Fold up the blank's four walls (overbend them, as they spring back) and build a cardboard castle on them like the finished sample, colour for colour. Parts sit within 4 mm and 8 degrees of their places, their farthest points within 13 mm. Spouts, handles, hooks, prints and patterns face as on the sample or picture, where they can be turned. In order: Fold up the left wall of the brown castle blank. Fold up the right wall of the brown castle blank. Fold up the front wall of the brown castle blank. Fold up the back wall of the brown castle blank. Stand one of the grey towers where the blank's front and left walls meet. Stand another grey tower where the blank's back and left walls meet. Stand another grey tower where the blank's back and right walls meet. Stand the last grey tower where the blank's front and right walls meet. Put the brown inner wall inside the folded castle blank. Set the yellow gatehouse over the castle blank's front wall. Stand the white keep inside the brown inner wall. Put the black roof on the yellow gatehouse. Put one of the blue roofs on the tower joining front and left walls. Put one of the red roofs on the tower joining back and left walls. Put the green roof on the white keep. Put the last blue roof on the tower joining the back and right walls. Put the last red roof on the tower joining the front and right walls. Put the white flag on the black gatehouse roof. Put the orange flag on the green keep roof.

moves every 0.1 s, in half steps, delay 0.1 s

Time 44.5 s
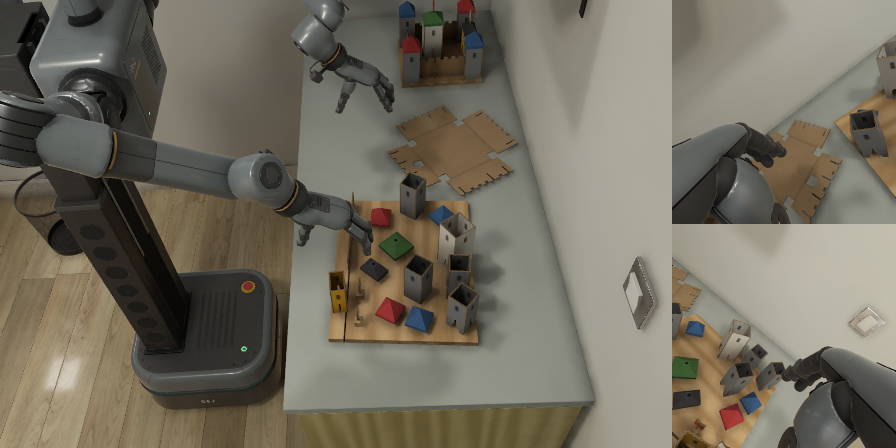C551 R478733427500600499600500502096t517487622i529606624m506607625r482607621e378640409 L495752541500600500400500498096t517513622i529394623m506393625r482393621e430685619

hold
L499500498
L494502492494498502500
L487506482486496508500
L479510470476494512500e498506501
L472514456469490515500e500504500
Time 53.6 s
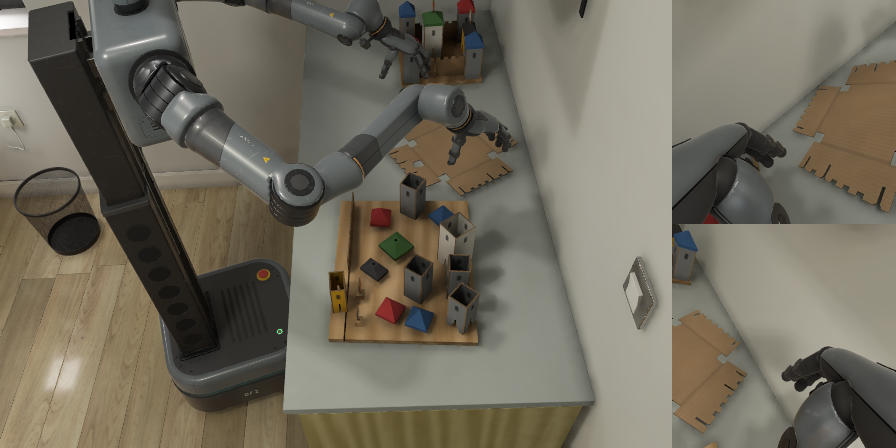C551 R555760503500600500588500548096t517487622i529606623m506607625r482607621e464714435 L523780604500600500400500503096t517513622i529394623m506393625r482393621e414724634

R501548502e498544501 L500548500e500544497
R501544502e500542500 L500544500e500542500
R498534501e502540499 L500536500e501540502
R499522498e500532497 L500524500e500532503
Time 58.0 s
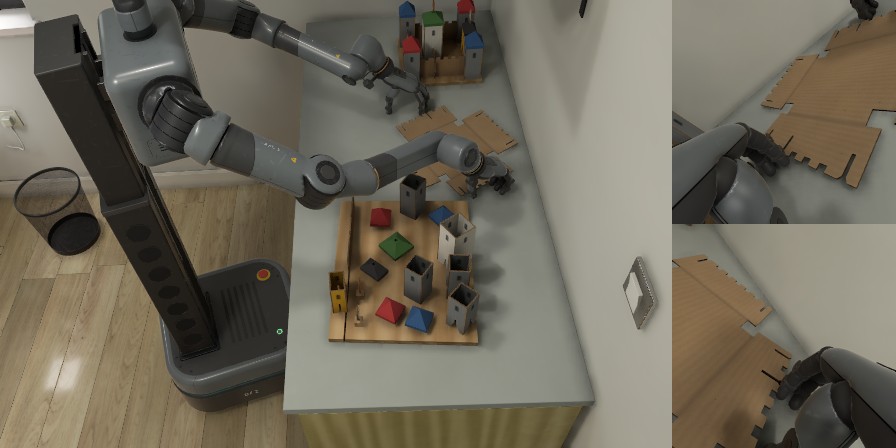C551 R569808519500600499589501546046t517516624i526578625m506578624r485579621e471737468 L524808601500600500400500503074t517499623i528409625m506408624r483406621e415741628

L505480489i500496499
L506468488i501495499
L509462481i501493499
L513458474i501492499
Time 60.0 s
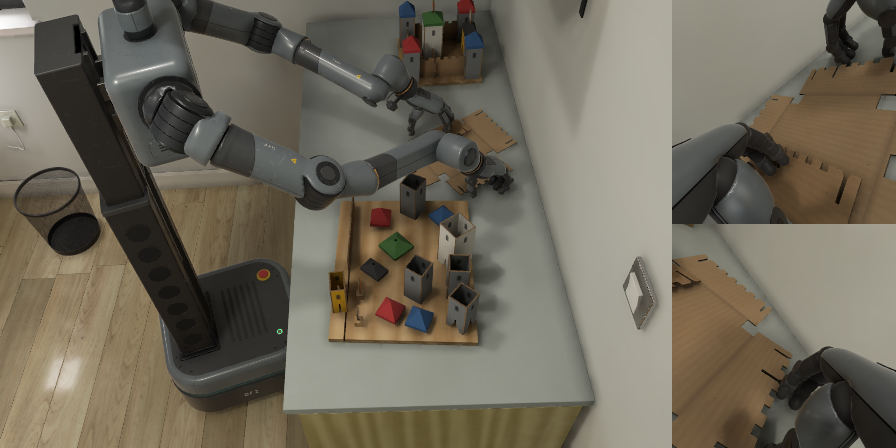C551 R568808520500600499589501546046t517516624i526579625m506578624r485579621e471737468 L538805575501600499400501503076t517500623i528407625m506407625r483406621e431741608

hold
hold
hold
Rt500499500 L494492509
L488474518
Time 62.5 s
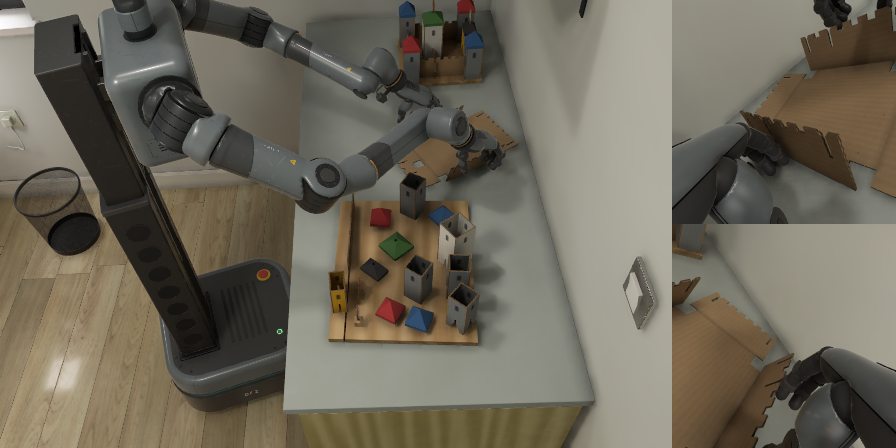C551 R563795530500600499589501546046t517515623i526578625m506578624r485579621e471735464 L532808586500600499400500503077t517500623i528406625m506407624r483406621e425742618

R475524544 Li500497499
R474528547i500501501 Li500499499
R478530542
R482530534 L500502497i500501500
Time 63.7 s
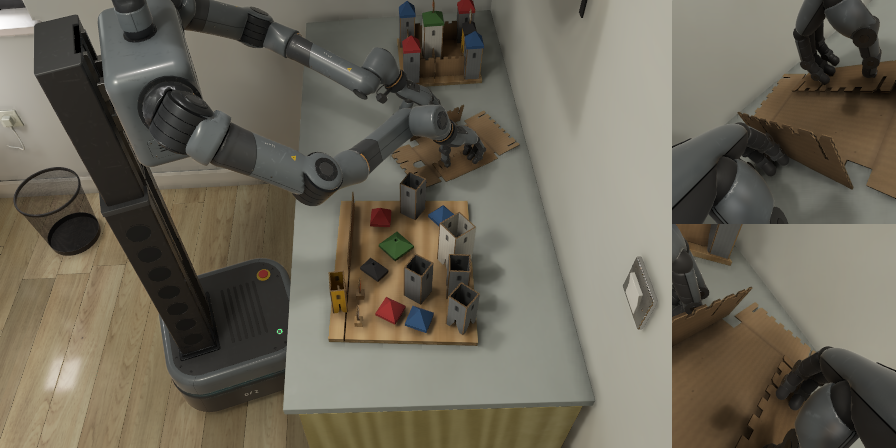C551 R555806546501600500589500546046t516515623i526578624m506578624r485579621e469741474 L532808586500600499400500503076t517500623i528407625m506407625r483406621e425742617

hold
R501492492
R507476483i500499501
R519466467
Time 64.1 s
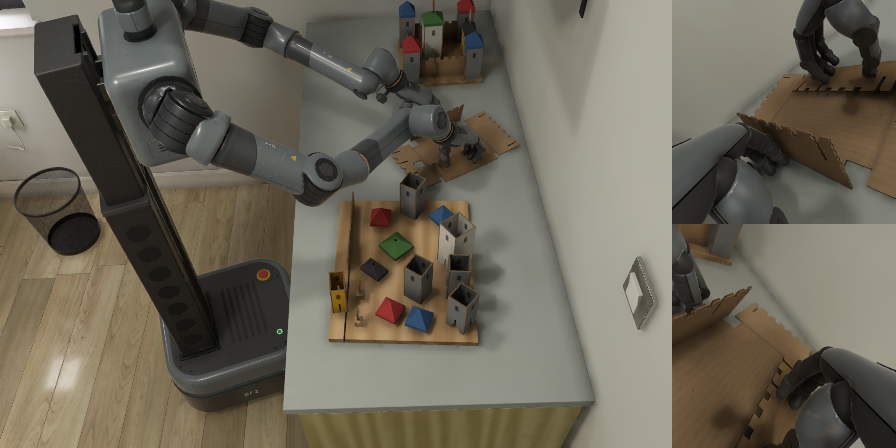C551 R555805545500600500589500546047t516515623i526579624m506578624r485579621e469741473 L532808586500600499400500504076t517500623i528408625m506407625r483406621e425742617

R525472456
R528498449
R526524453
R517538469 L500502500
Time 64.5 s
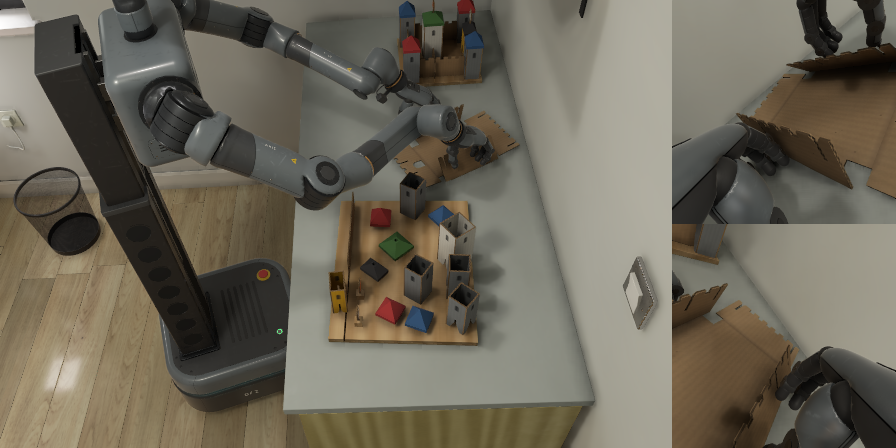C551 R560802535499600499589501546046t516515623i526577625m506578624r485579621e470739468 L532808586500600499400500504076t517500623i528408625m506407625r483406621e425742617

R508536490
R497526507i500501499
R493514515
R491504516 L502500499i500499500
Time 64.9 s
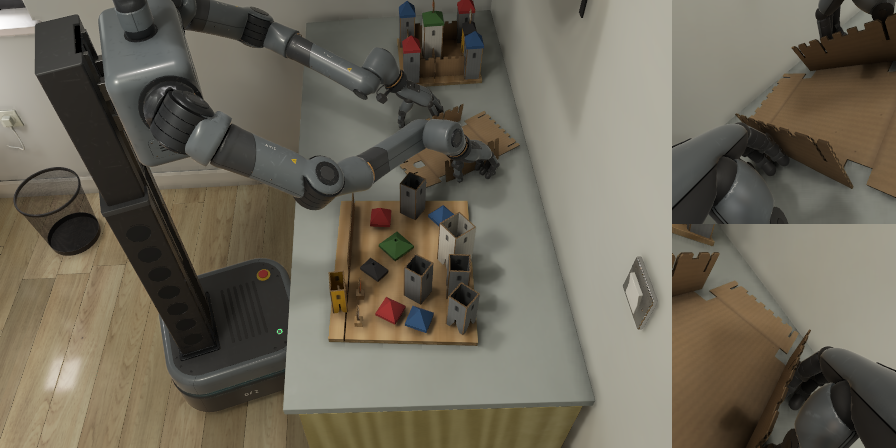C551 R561808533500600499589501546046t516515623i526577625m506578624r485579621e470740471 L532808586500600499400500504076t517500623i528408625m506407625r483406621e425742617

R490500514 L504498495t500499500i500499500r500502500
R484500509500502500500e499500488 L504498495500504500500m500502500
R476500507501504502500e495504479 L503498498500508500500t500498500i500499499r500502500
R469500505501506502500 L502498499500510500500t500496501i500498500m500501500
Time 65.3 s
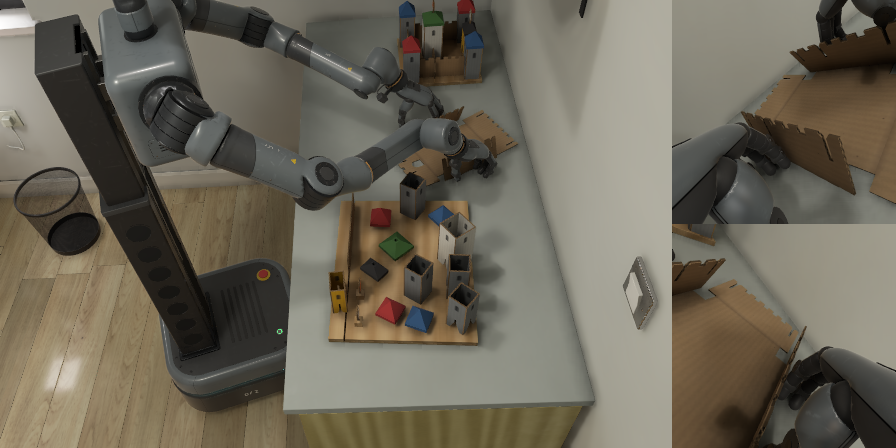C551 R560808534500600499589501545046t516515623i526578624m506578624r485579621e469740469 L533807586500600500400500504073t517499623i527412625m506406625r483408621e425741617

R466500504500506500500i500500501 L502498499500510500500t500490501i500501500m500502500r500502500
R462498502502508499500 L503498500498514501500t500498500i500496500m500503500r500502500
R460500501503512500500 L501498502498516501500i500496500r500502500
R455500502501516502500 L501500502500520500500t500502500m500503500r500502500
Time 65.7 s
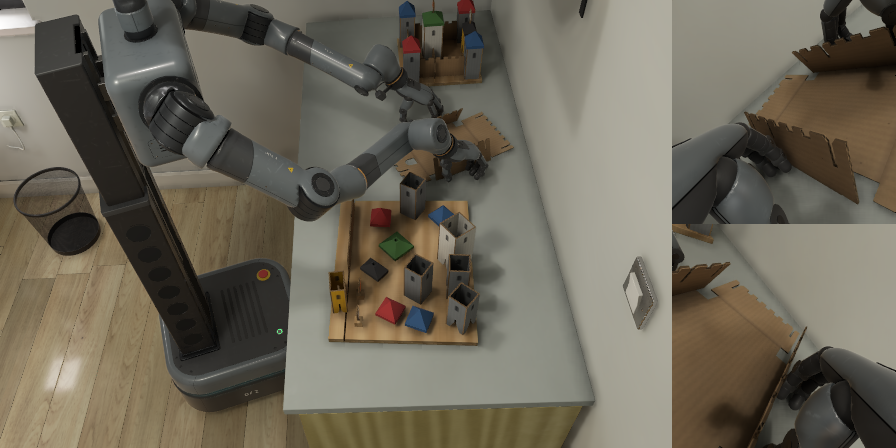C551 R553808533500600499593500537047t516515623i526579625m506578624r485579621e465744463 L533807588500600500401500512063t517493624i527417625m506410625r484410621e425740619

R448500502501518502500i500499500 L501500502499522498500t500499500i500496500r500503500
R440500505501520502500 L501500502499524498500t500498500i500498500m500501500
R436500506501522502500 L501500502498526501500t500493500i500501500m500501500r500503500
R434500507501524502500 L502500499498530501500t500485499i500505499m500504499
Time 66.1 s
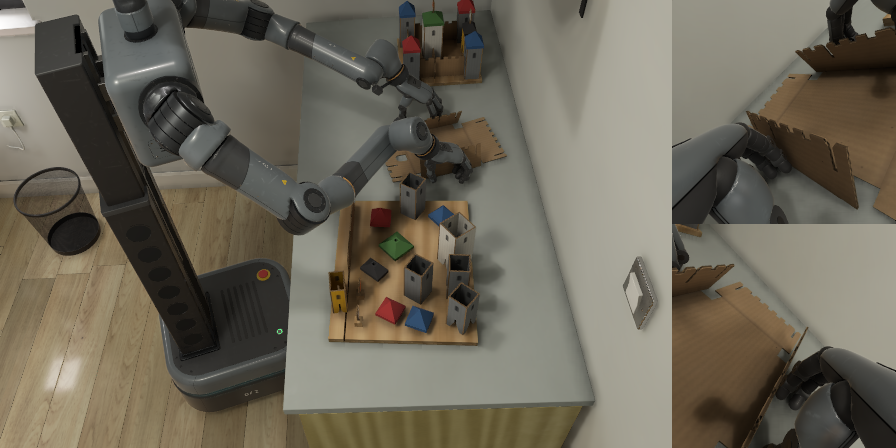C551 R542808533500600499597500523046t516515623i526578625m506578624r485579621e459750458 L533807589500600500404500527061t517493624i527419625m506412625r484413621e426737621

R434500510500526500500 L502500496500530500500t500485499i500505499m500505499r500502500
R432500511500526500500e474522498 L500500497500530500500t500504500i501492500m500503500
R434500510501526502500i500500499 L499500496500530500500t500508500m500502500r500502500
R435500511501526502500 L500500493500530500500i501487500
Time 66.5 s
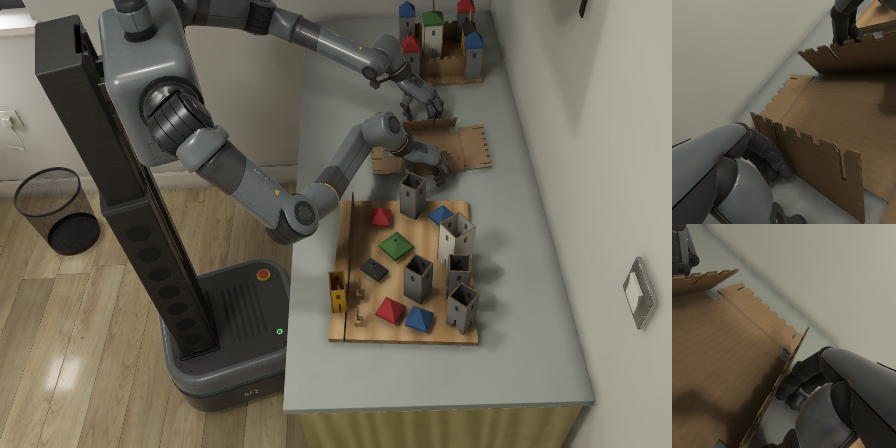C551 R530808533500600499600500505046t516515623i526578625m506578624r485579621e454754458 L533807590500600500410500544044t517481623i526426624m506416624r484415621e428734621

R439500514500524500500 L501500487498528501500t500501500i501490500m500502500r500503500
R443498516500522500500i500502500 L500500486498526501500i501491500
R448498517501520502500 L500500483498524501500t500498500i500496500m500502500r500502500
R454500518501516502500i500503501 L497500482498520501500t500496500i500501500m500501500r500502500
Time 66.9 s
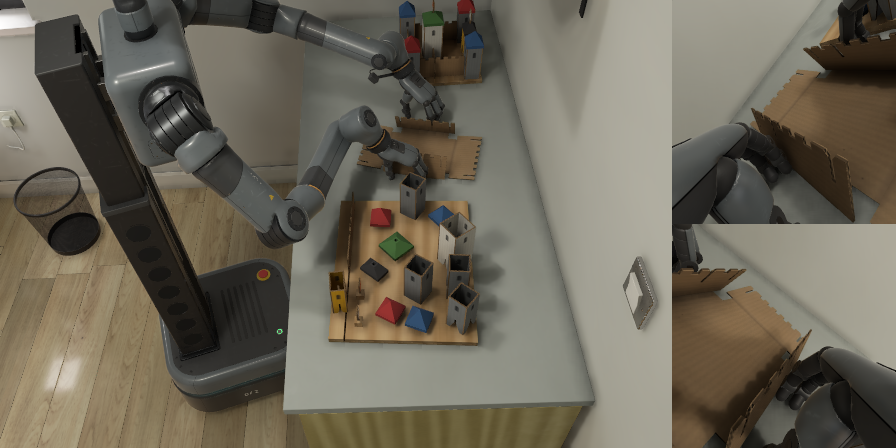C551 R517808535500600498599500486045t516515623i526576624m506578624r485579621e449759459 L533807589500600500420500560053t517488624i527420624m506418624r484418621e431732619

R460500516501514502500 L496500481498518501500t500491499i500505500m500501500r500502500
R464500515501510502500i500503501 L497502482498516501500t501485498i499507500m500504500r500502500
R470500513500508500500 L497502482500514500500t501486498i500505500m500505500r500502500
R475502510502508499500e495504506 L497502485500510500500t499505501i501493501m500502500r500502500
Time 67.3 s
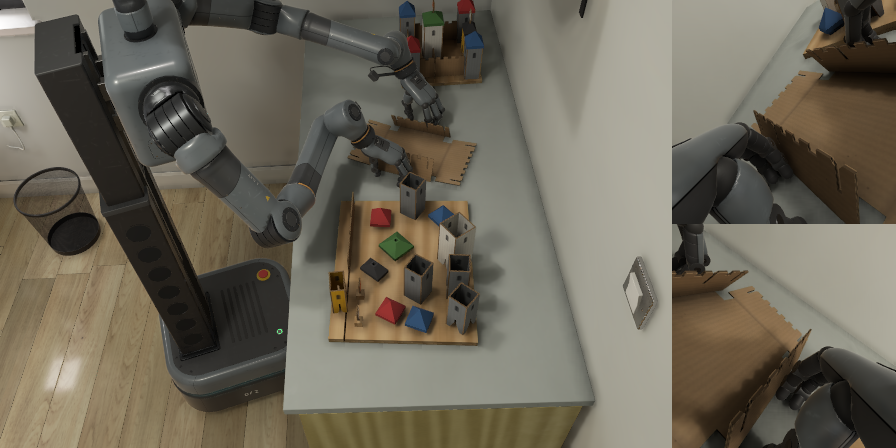C551 R508808537500600498597500475046t516515623i526578625m506578624r485579621e445762463 L533807587500600500428500569039t517479623i526428624m506420624r484420621e433732616

R477500509503506500500 L498502490498508501500i501489501
R480498499501502502500 L503500498500506503500t499510501i501486501
R486494490 L507494507i501487501
R492480481 L510480515i501490501
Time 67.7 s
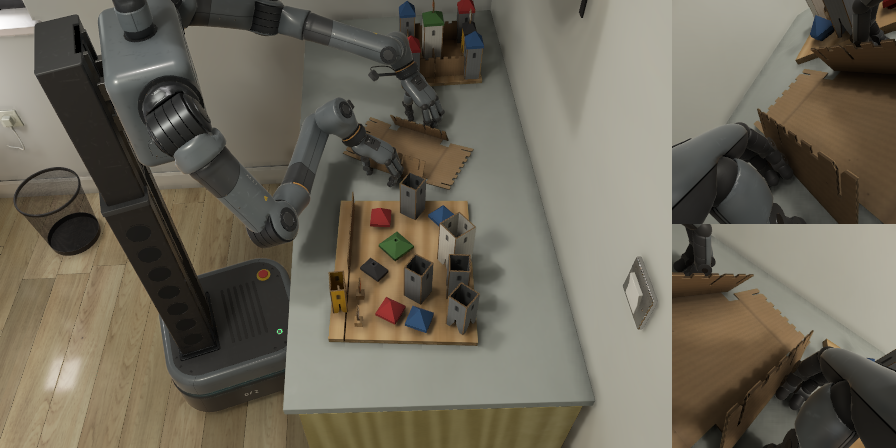C551 R503807538500600499595500470047t516515623i526579625m506578624r485579621e443763462 L533807586500600500432500573045t517484624i526422624m506422624r485422621e435731614

R491464480 L513466518i500499500
R487456482i500499500 L510456518i500505500
R491456487 L508454514
R496464491 L505464511i500504500
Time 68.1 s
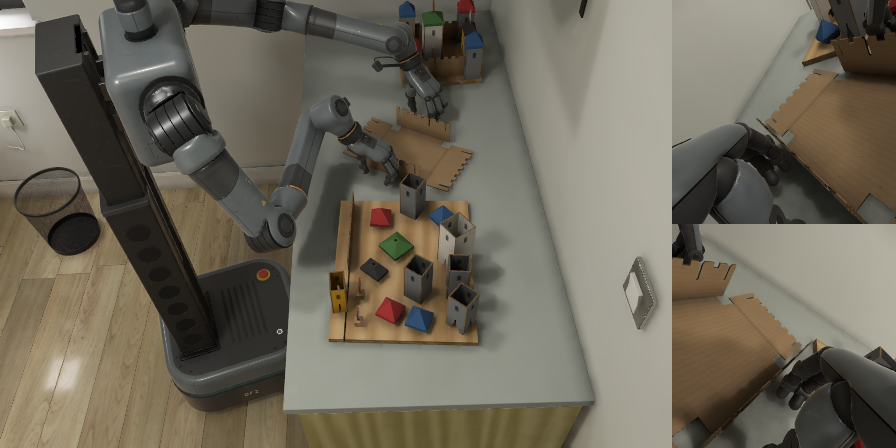C551 R501801534500600499595500470047t516515623i526579625m506578624r485579621e442763459 L535801589500600500432500573048t517484623i527418625m506422624r485422621e436728615

R497476495 L505476507
hold
L500496500
R500500500
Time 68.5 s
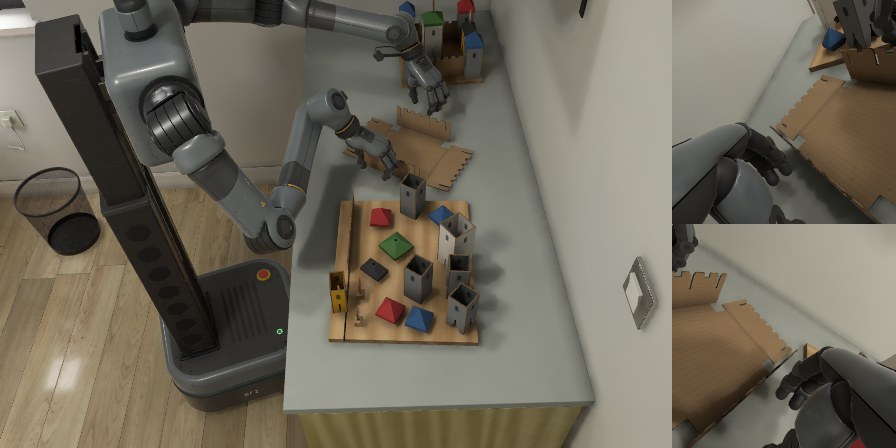C551 R500796533500600499595500470047t516515623i526578625m506578624r485579621e442762459 L536795591499600500432500573046t517484623i526422625m506422624r485422621e436726616

hold
R500498500
R500490500 L500492500e497492507
R503478500500498500500 L498482501e495488513
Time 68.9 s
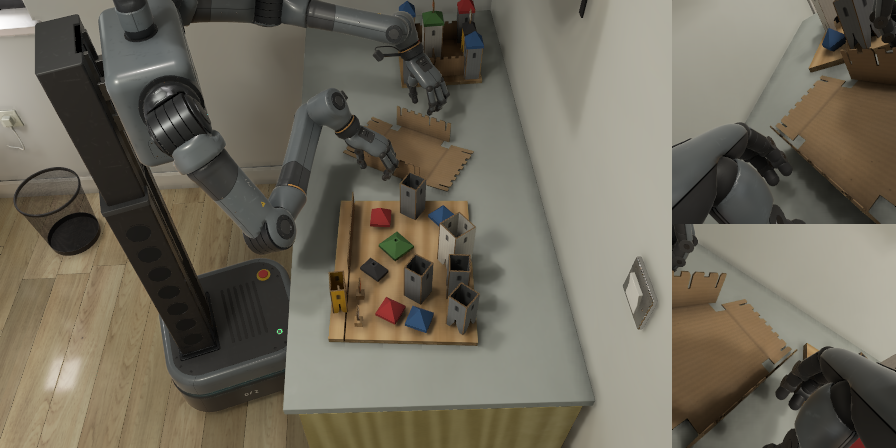C551 R500795533499600499595500470047t516515623i526578625m506578624r485579621e442762459 L536795591499600500432500573046t517484623i526422625m506422624r485422621e436726617

R510462500500494500500 L493468500500496500500e485488528
R517452500500488500500 L484462499500492500500t500503500i500497500m500497500r500497500e474490540
R534456500500478500500 L471462501500486500500t500509500i501491500m500491500r499492500e465488554
R550468502500470500500 L458468500500480500500t500514500i501486500m500486500r499486500
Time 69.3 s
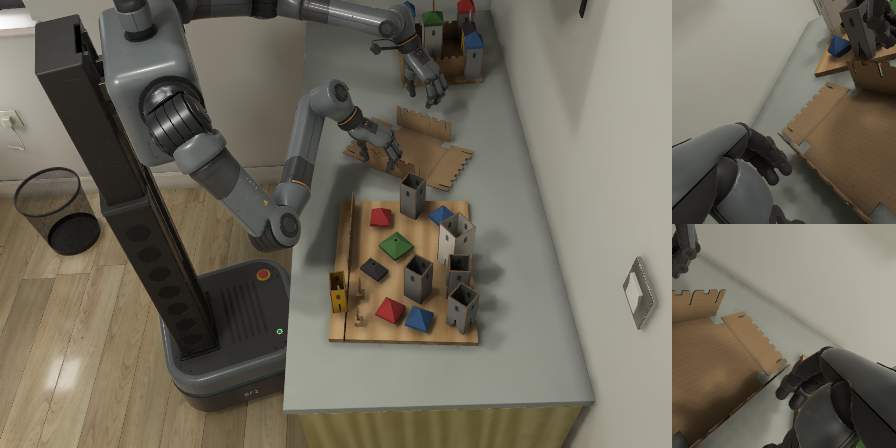C551 R503787533499600499597500477047t516515623i526578625m506578624r485579621e445761458 L534788591500600500429500570049t517486623i527420625m506420624r484420621e433724622

R558482503500466500500e533470477 L448478499500474500500t500517500i502484500m500484500r499484500
R560494502499464498500 L440488498498470501500t500513500i501488500m500488500r499487500
R560502502500462500500 L439496496497470500500m500493500
R560504502502462499500 L436502496498470501500
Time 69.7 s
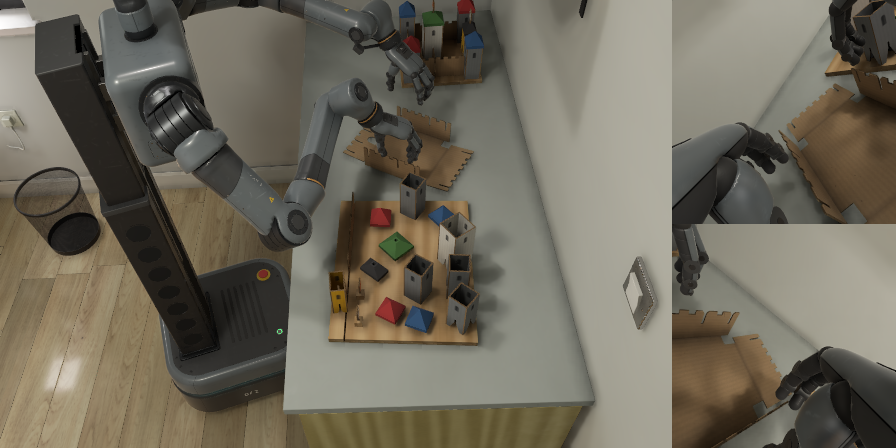C551 R517784534499600498600501506047t516515623i526578625m506578624r485579621e453754453 L521784591500600500415500553087t516505624i528402625m506402624r483401621e418723637

R560502502502464499500 L436504496498468501500
R560504502502464499500 L437504497498468501500
R560504502502462499500 L437506497500468500500
R560504502500462500500 L440506498500468500500
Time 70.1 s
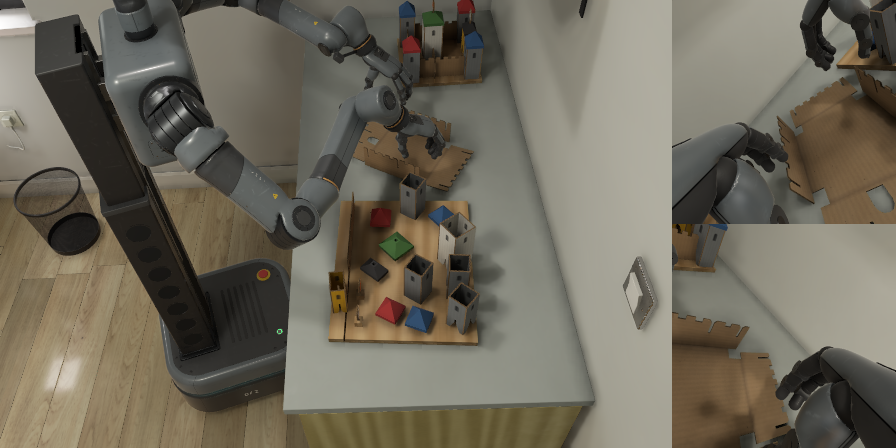C551 R529785534500600499596501529047t516515623i526578625m506578624r485579621e456750452 L509785591500600500406500534088t516505623i528401625m506401625r483401621e409725642

R560504502500464500500 L438506499500468500500
R561504504502464499500 L438506499498468501500
R561506504502464499500 L437508497498468501500
R560506502500464500500 L437510497501468502500
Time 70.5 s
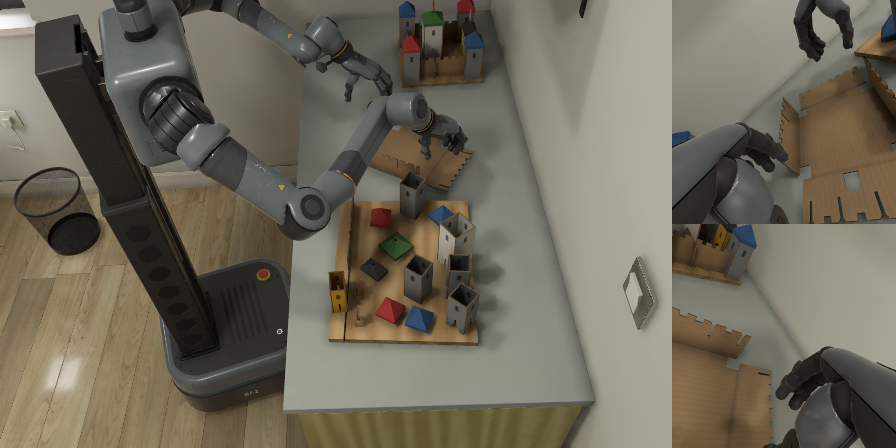C551 R544786534500600499582501557047t516515623i526578625m506578624r485579621e464742454 L494786590501600499400501507088t516505623i528401625m506401625r483401621e395730645

R560508502500464500500 L438518499501470502500
R560514502502464499500 L443526498500472500500
R558530503502464499500 L448538499498474501500e467522494
R553544502499466498500 L457546498500478503500e474522491
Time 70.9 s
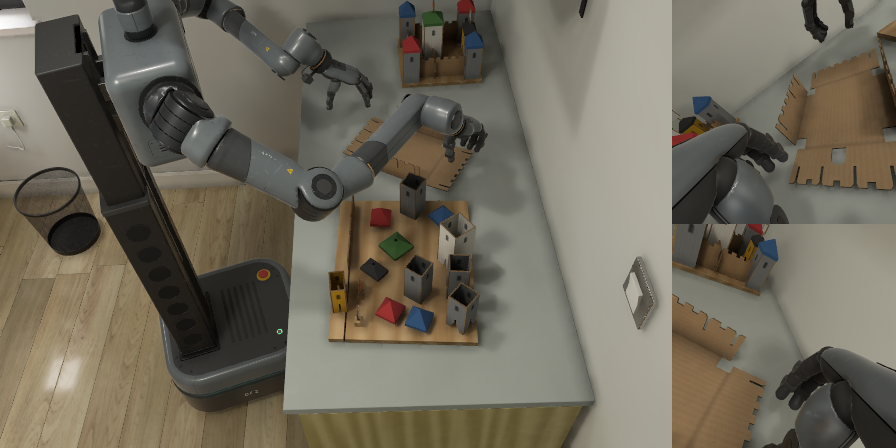C551 R556790535499600499564501577047t516515623i526578625m506578624r485579621e471735462 L481791590501600499401500486088t516505623i528401625m506401625r483401621e386735645

R541552503499476498500 L470550499501486502500e480522489
R524556500500486500500 L483546500500492500500
R510546498 L490538500500496500500
R503530498500498497500 L496526498
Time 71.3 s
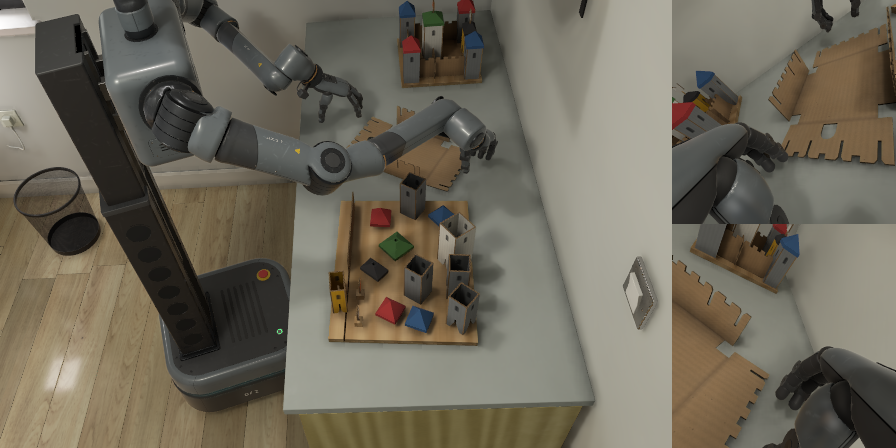C551 R562800535499600499554501584047t516515623i526578625m506578624r485579621e474733473 L477800590500600499402500478088t516505623i528401625m506401625r483401621e383739643

R502514499
hold
L500500500
hold
hold
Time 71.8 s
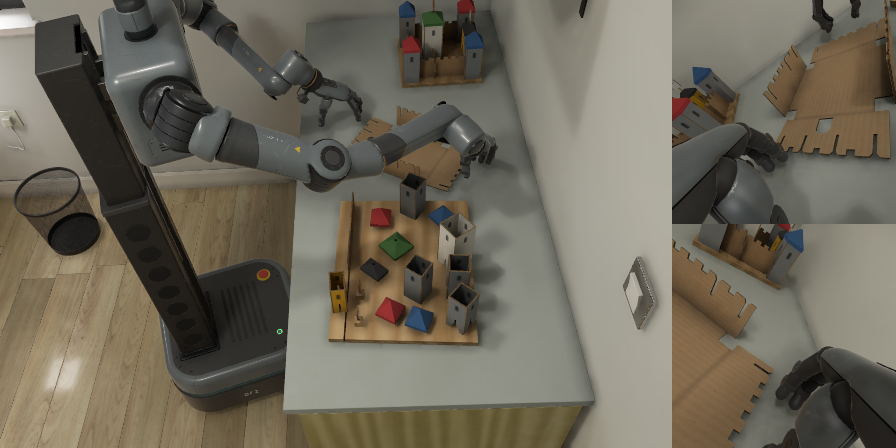C551 R563802535500600499554500584047t516515623i526578625m506578624r485579621e474733476 L477802590500600499402500478088t516505623i528401625m506401625r483401621e383740642

hold
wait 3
R497514500 L502514499
R496528501500500503500 L503526498
R494530502 L505528497500498500500
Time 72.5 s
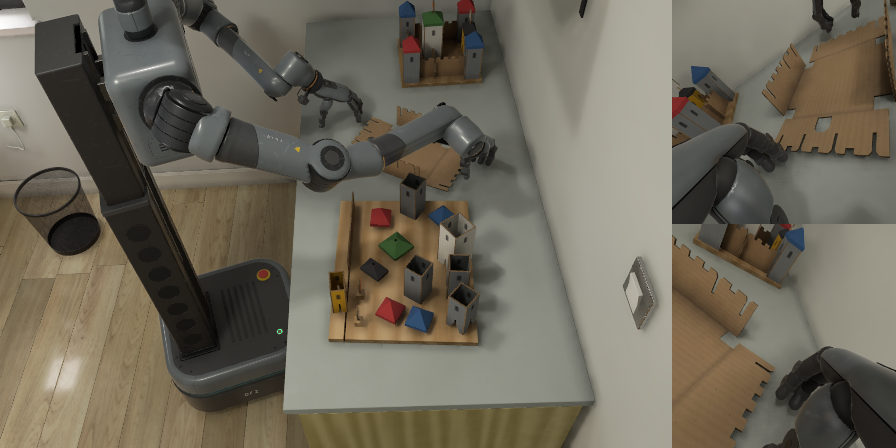C551 R562804535500600499554501584047t516515623i526578625m506578624r485579621e474734476 L477804590500600500402500478088t516505623i528401625m506401625r483401621e383741642

R495522506 L507520495
R491514504 L507512495
R489504505 L508504494
R489502505 L508504494
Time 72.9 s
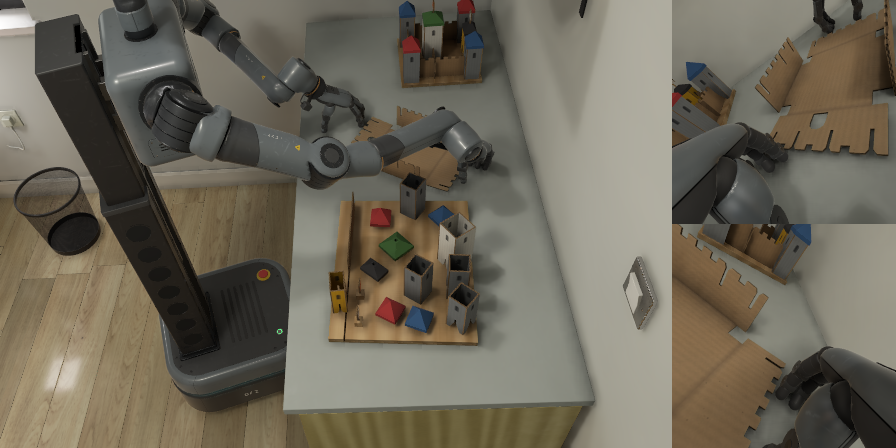C551 R560808536499600499554501584046t516515623i526578625m506578624r485579621e473735478 L479808589501600500403501477088t516505623i528401625m506402624r483401621e384744639

R492502506 L510502493
L508498494
L507492495
R498502504500498500500i500500499 L507480495i501494499m500498501
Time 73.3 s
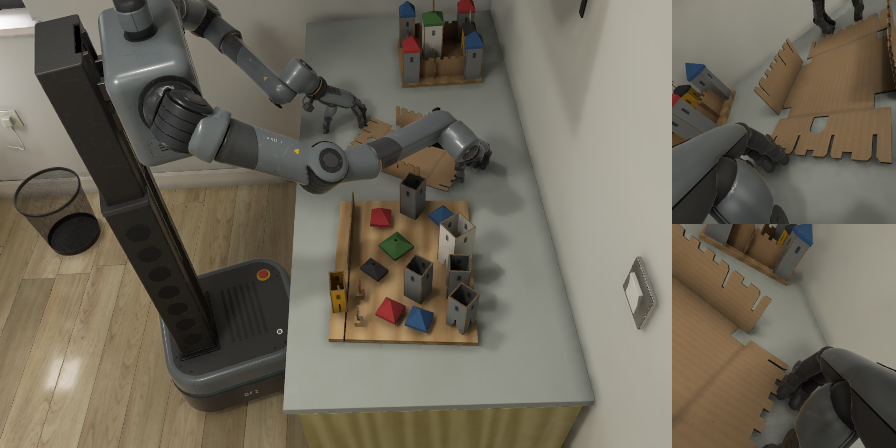C551 R560808536499600499554501584046t516515623i526578625m506578624r485579621e472736477 L480807588500600500403500477085t516505623i528406626m506401624r483401621e385744639

L510468493m500499500
L516462489500502500500i501492498
Ri500501500 L521460485i501491498m500501500e528490502
L530458479i501489497e536492499
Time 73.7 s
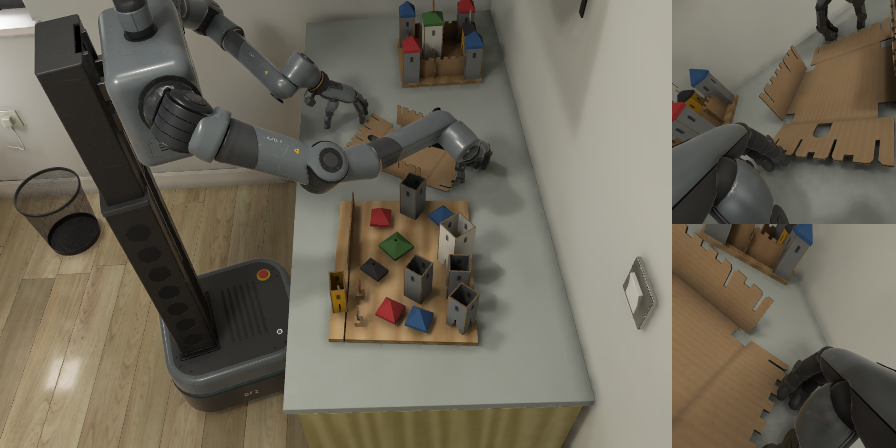C551 R560808536500600499554501584046t517515623i526577624m506578624r485579621e472736477 L482801587500600500403500477084t516505623i528409626m506400625r483401621e389743640

L536460475i501486497e540496491
Ri500502501 L543472470i502484496
R493502507 L545488471i502483496
L545506473
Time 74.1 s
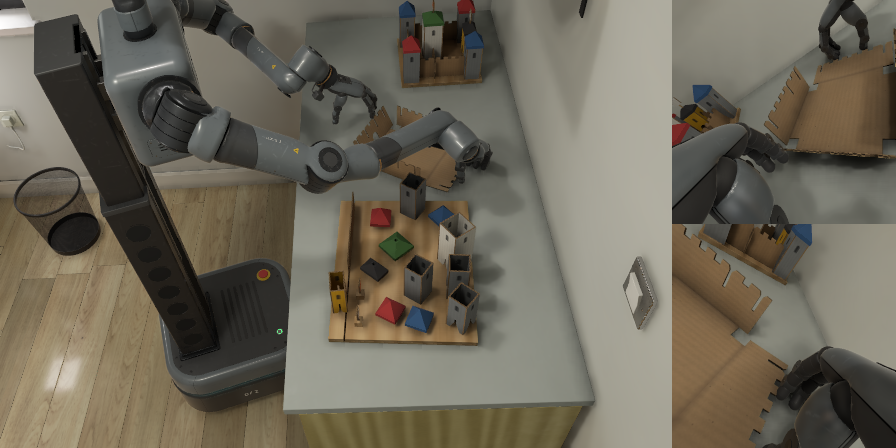C551 R560808536500600499554501584046t516515623i526578625m506578624r485579621e472736477 L488795583500600500403500477089t516505623i529400624m506401625r483401621e395743638

L543514475
L542522473i500497499
L544524472i500499500
L539528475i500501500
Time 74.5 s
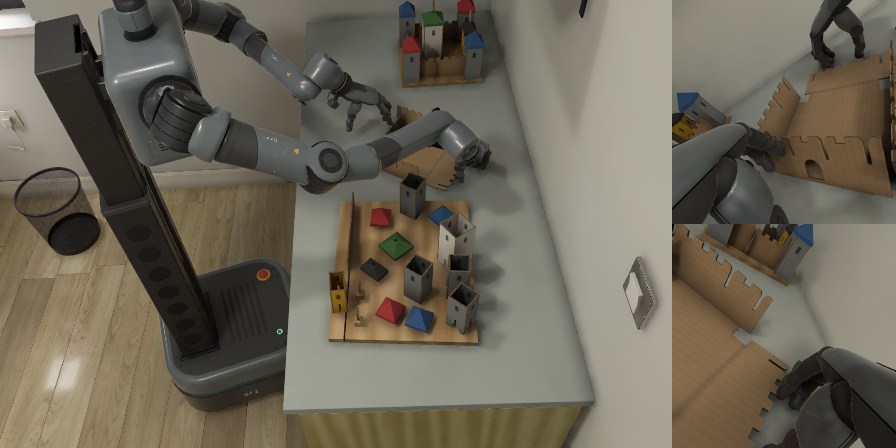C551 R559808536500600499554501584046t516515623i526578625m506578624r485579621e472736477 L499799576500600500403500477091t516505624i529394623m506401625r483401621e405746630

L532528480i500502500
L522530487i500502500
L514526492i500502501
L508518494i500502501
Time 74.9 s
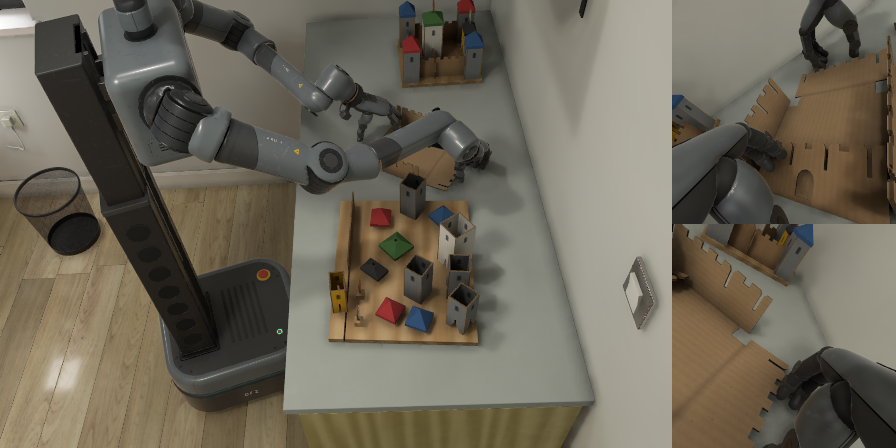C551 R559808536500600499554501584046t516515623i526578625m506578624r485579621e472736477 L504804573500600500403500477089t516505624i529398623m506401625r483401621e409748626

L503514498
Li500502501
Li500502500m500499500
Ri500501500 Li500503500
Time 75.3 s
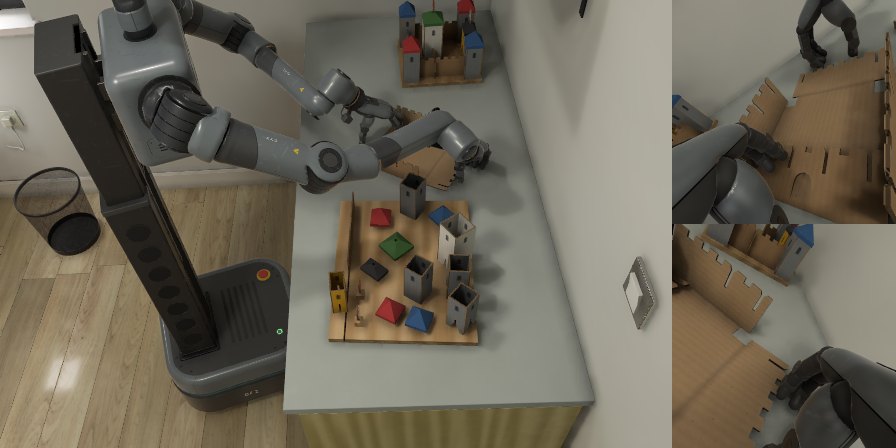C551 R559808536500600499554501584046t516515623i526578625m506578624r485579621e472736477 L505806573501600500403501477088t516505624i529399625m506402625r483401621e409749624

hold
Li500503501m500498500
Li500504501
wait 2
L491488504i500504501m500498500e500490514
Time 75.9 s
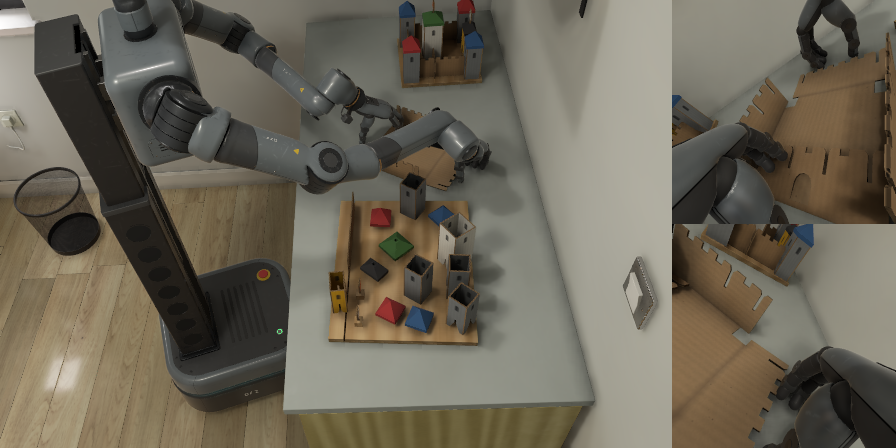C551 R559808536500600499554501584046t516515623i526578625m506578624r485579621e472736477 L505806573501600500403501477088t516505624i528400624m506401625r483401621e409749624

L481472511i500505501
L469464522m500500499
L457474525m500501500
Rt501501500 L452500529i500500501
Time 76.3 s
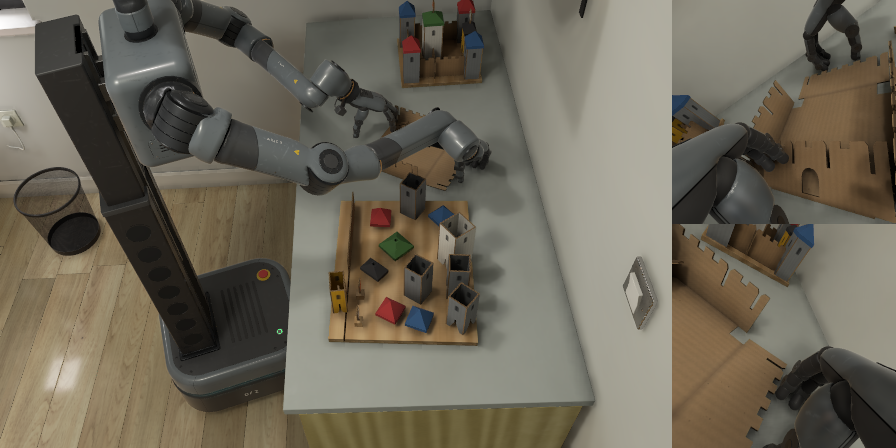C551 R559808536499600499553501585046t516515623i526578625m506578624r485579621e472736476 L499800576501600500403501478086t516505624i528404625m506400624r483401621e405747630

L456526528
L471540518i500499500
L491536504i500498499
L505526497
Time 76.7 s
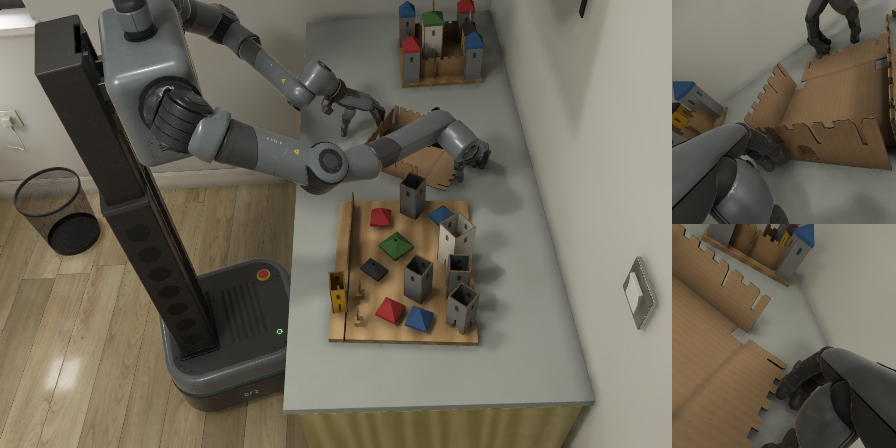C551 R559808537499600499553501585046t517516623i526578625m506578624r485579621e472736476 L492806580500600500403500478087t516505624i528403625m506401625r483401621e398748633

L513514494
R500496500 L510504493i500497499
R497490502i500500499 Li500495499
R493480505 L503502498i501494499
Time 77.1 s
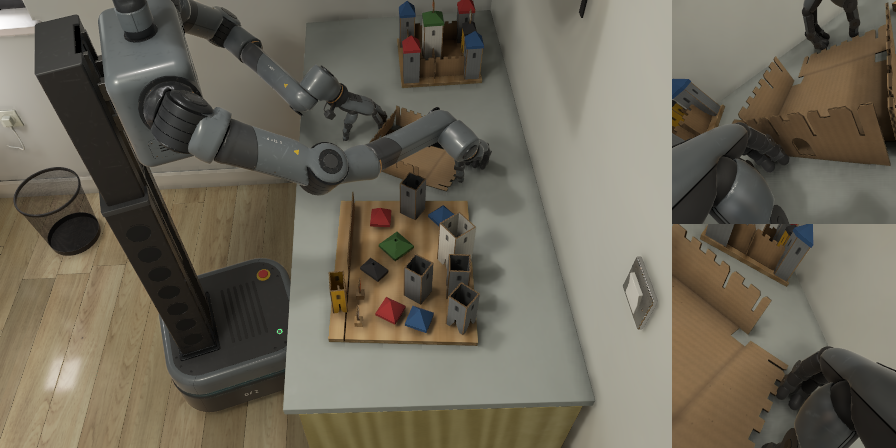C551 R559808536500600499554501584046t517516623i526579625m506578624r485579621e472736476 L494808580500600500403500477086t516505624i528406625m506401625r483401621e399749631

R490472507 Li501493499
R484466511 Li501492498
R477464516i500500501e500496468 Li501491498
R469464522 Li501490497
